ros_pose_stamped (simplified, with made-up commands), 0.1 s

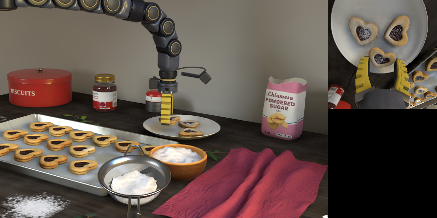R 245 538 47, 0 1 -100, 41 -91 -1, 53. Camera 786 -444 357, -47 84 -25, 87 50 3
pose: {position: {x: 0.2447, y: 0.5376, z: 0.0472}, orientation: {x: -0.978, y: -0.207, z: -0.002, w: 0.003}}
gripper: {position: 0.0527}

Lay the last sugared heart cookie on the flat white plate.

pose: {position: {x: 0.2448, y: 0.5386, z: 0.0432}, orientation: {x: -0.978, y: -0.208, z: -0.002, w: 0.005}}
gripper: {position: 0.0496}
